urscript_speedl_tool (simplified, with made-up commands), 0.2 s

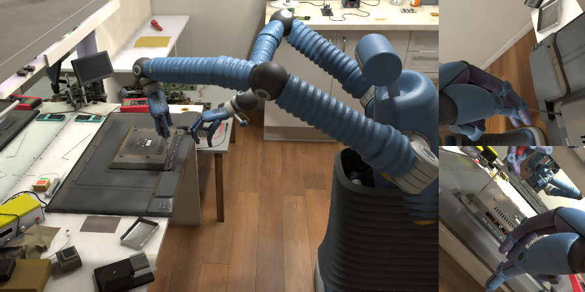R -81 865 1459, -34 94 -1, -94 -34 -3, 35, tips 15 17 144, 24 66 142, 7 66 142, -8 32 70. L -219 779 1379, 18 98 7, -33 0 94, 0, tips 17 -51 143, 24 -36 140, 6 -46 142, -9 -36 58. Camera 952, -1 52 85, 100 3 0

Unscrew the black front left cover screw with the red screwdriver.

right: speedl(in_tool([0.000, 0.000, 0.000, 0.00, 0.00, 0.00]), a=5)
right: rq_move(179)
right: set_thumb([0.000, 0.000, 0.000])
right: set_index([0.000, 0.000, 0.000])
right: set_middle([0.000, 0.000, 0.000])
right: set_ring([0.000, 0.000, 0.000])
left: speedl(in_tool([0.006, 0.006, -0.001, 0.00, 0.00, 0.00]), a=5)
left: rq_move(255)
left: set_thumb([0.000, 0.000, 0.000])
left: set_index([0.000, 0.000, 0.000])
left: set_middle([0.000, 0.000, 0.000])
left: set_ring([0.000, 0.000, 0.000])
